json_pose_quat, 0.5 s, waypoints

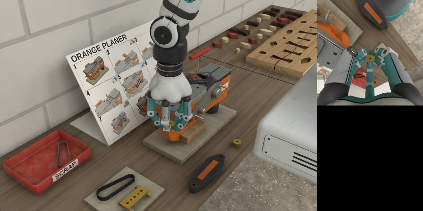R 431 94 176, -1 -1 -100, 19 98 -1, 19, tips 0 -19 147, 17 -6 147, 9 14 147, -10 13 147, -17 -6 147. Base. Camera -1 673 698, 53 -65 -54, -78 -63 0
{"arm": {"position": [0.431, 0.094, 0.176], "rotation": [0.007, -0.096, -0.995, 0.005], "gripper": 0.019, "thumb": [0.000, -0.019, 0.147], "index": [0.017, -0.006, 0.147], "middle": [0.009, 0.014, 0.147], "ring": [-0.010, 0.013, 0.147], "little": [-0.017, -0.006, 0.147]}, "base": [0.000, 0.000, 0.000]}

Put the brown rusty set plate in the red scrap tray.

{"arm": {"position": [0.421, 0.114, 0.063], "rotation": [0.000, -0.066, -0.998, 0.001], "gripper": 0.004, "thumb": [0.000, -0.004, 0.138], "index": [-0.002, 0.003, 0.135], "middle": [0.000, -0.003, 0.136], "ring": [0.002, -0.003, 0.136], "little": [0.003, -0.002, 0.135]}}
